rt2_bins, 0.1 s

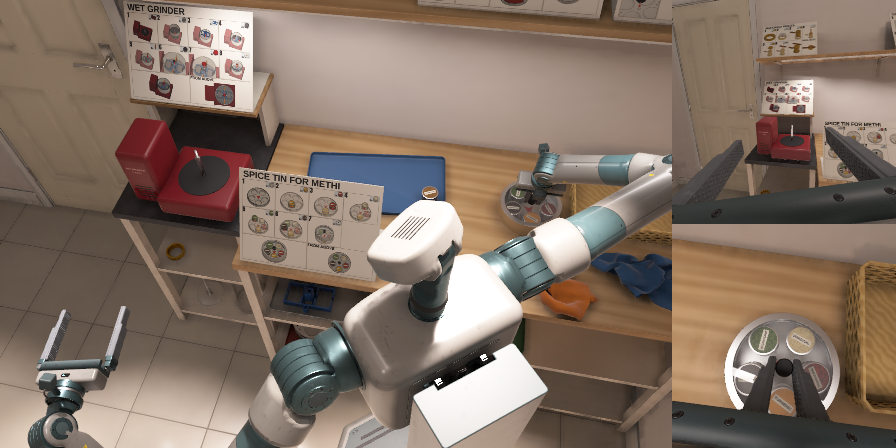R 430 -648 72, 27 -23 -94, -65 -76 0, 25. L 452 578 403, 87 -48 -7, -47 -87 12, 128. Base. Camera -349 321 1526, 55 -22 -81, -45 -89 -6

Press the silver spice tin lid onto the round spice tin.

0 128 128 128 128 128 128 230 128 128 128 128 128 128 0 128 128 128
